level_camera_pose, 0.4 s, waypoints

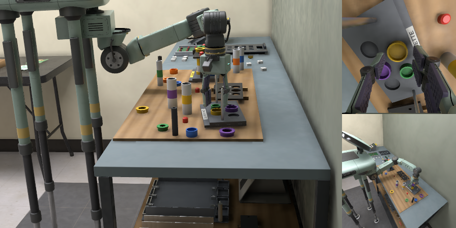R 125 430 1436, 0 100 0, -90 0 43, 47. Base. Camera 502, -1 31 95, 100 5 0
R531607609500600500410500543047 B500500500

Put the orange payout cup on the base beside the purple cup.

R526587635500600500406500535051
